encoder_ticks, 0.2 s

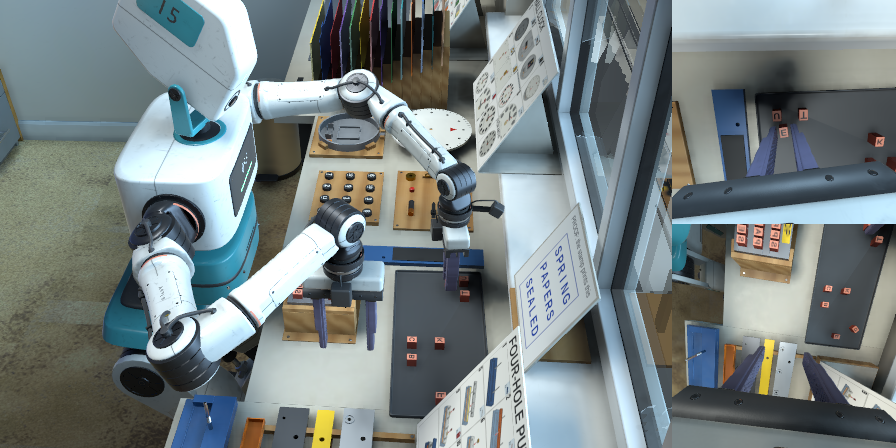R joints 109 68 -87 115 -75 106 -42, 380 -320 949, 0 0 -100, 100 1 0, 70. L joints 100 1 -116 56 114 -75 57, 560 19 789, -1 0 -100, 14 -99 0, 25. Torso joints 251. Base. Camera 518 -1254 1958, -12 77 -62, 99 12 -5
3292,2827,1057,3352,1200,3251,1570,70,3183,2060,723,2682,3344,1198,2699,25,251,0,0,2048

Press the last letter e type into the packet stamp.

3292,2827,1057,3352,1200,3251,1570,70,3181,2059,723,2682,3343,1200,2699,25,251,0,0,2048
